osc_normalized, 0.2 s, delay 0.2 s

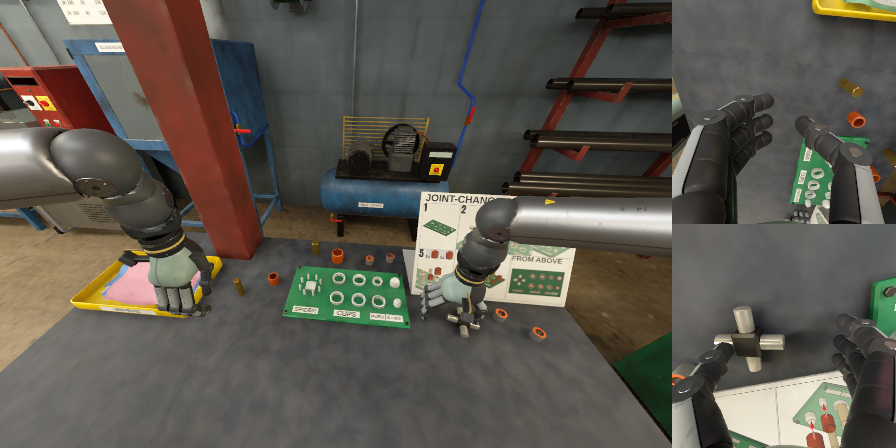R 489 -251 21, 0 -1 -100, 17 99 -1, 105, tips 0 -63 145, 23 59 147, 0 59 147, -23 60 146. L 388 318 155, 0 0 -100, 100 1 0, 23, tips 0 21 145, 23 -19 146, 0 -19 146, -23 -19 146. Base. Head 6 37. Camera 140 9 560, 79 8 -61, 10 -100 0

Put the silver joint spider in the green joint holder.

[-0.009, -0.075, 0.026, -0.002, 0.004, -0.039, -0.54, 0.000, -0.018, -0.005, 0.000, 0.000, 0.000, 0.000, 0.000, 0.000, 0.000, 0.000, 0.000, -0.002, 0.000, 0.001, 0.000, 0.000, 0.000, 0.63, 0.000, 0.000, 0.000, 0.000, 0.000, 0.000, 0.000, 0.000, 0.000, 0.000, 0.000, 0.000, 0.000, 0.000, 0.000, 0.000, 0.000]
